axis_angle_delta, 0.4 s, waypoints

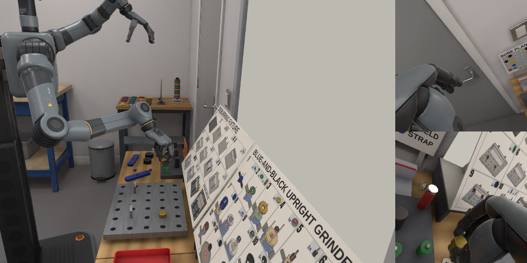R 501 -369 920, 0 -2 -100, 59 -80 2, 15, tips 17 32 123, 25 64 124, 6 64 124, -13 42 56. L 512 33 1384, 0 0 -100, -100 0 0, 96, tips 17 13 122, 29 -106 123, 6 -107 125, -18 -107 121. Base. Camera 160 -1385 1412, 41 85 -32, 91 -42 4

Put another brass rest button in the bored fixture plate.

right position: -3.7 -10.4 -1.0; rotation: -0.07 -0.04 1.00 10.2; gripper: 0.1; thumb: 0.2 1.6 -0.5; index: -0.1 -0.8 -0.2; middle: 0.0 -0.8 -0.3; ring: 0.0 0.0 0.1
left position: 0.0 0.0 0.0; rotation: 0.71 -0.66 0.26 0.1
base: 0.1 0.0 0.0
